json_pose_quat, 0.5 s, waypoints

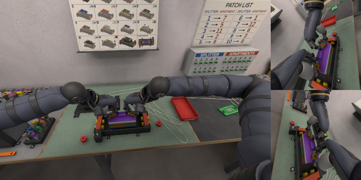R 459 -139 97, 0 -1 -100, 80 60 0, 16, tips 16 32 124, 24 63 125, 6 63 124, -9 40 60, -21 40 54. L 486 -39 97, 0 0 -100, -46 89 0, 16, tips 15 -32 124, 24 -63 125, 6 -63 125, -9 -40 61, -21 -40 55. Base. Head -20 39. Camera 131 -30 520, 73 -27 -62, -35 -94 0
{"right": {"position": [0.459, -0.139, 0.097], "rotation": [0.001, 0.447, 0.895, -0.002], "gripper": 0.016, "thumb": [0.016, 0.032, 0.124], "index": [0.024, 0.063, 0.125], "middle": [0.006, 0.063, 0.124], "ring": [-0.009, 0.040, 0.060], "little": [-0.021, 0.040, 0.054]}, "left": {"position": [0.486, -0.039, 0.097], "rotation": [0.000, 0.236, -0.972, -0.002], "gripper": 0.016, "thumb": [0.015, -0.032, 0.124], "index": [0.024, -0.063, 0.125], "middle": [0.006, -0.063, 0.125], "ring": [-0.009, -0.040, 0.061], "little": [-0.021, -0.040, 0.055]}, "base": [0.000, 0.000, 0.000], "head": [-0.357, 0.675]}

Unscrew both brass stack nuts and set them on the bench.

{"right": {"position": [0.461, -0.139, 0.098], "rotation": [-0.001, 0.044, 0.999, -0.002], "gripper": 0.001, "thumb": [0.016, 0.047, 0.119], "index": [0.023, 0.055, 0.122], "middle": [0.006, 0.055, 0.121], "ring": [-0.010, 0.042, 0.056], "little": [-0.021, 0.041, 0.052]}, "left": {"position": [0.486, -0.040, 0.097], "rotation": [0.001, 0.608, -0.794, -0.002], "gripper": 0.001, "thumb": [0.017, -0.047, 0.119], "index": [0.023, -0.055, 0.123], "middle": [0.006, -0.056, 0.122], "ring": [-0.009, -0.041, 0.058], "little": [-0.021, -0.041, 0.052]}}
